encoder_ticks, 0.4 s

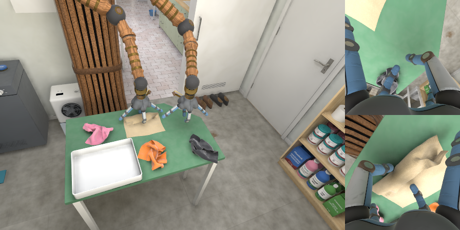R joints -86 65 128 66 -77 -47 5, 436 226 869, 0 0 -100, 100 2 0, 74, tips 0 -47 179, 146 0 158, 0 47 179, -146 0 158. L joints 75 54 -107 83 54 -72 9, 586 485 944, 0 0 -100, -98 18 0, 30, tips 0 25 179, 146 0 158, 0 -25 179, -146 0 157. Torso joints 675. Base. Camera 1378 15 1860, -64 30 -70, 34 94 9
1070,2788,3501,2803,1177,1513,2100,74,0,-47,179,146,0,158,0,47,179,-146,0,158,2907,2663,829,2994,2663,1229,2150,30,0,25,179,146,0,158,0,-25,179,-146,0,157,675,0,0,2048

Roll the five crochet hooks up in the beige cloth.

1059,2818,3506,2848,1175,1502,2077,74,0,-47,179,146,0,157,0,47,179,-146,0,158,2906,2662,829,2992,2663,1230,2149,30,0,26,179,146,0,158,0,-25,179,-146,0,157,676,0,0,2048
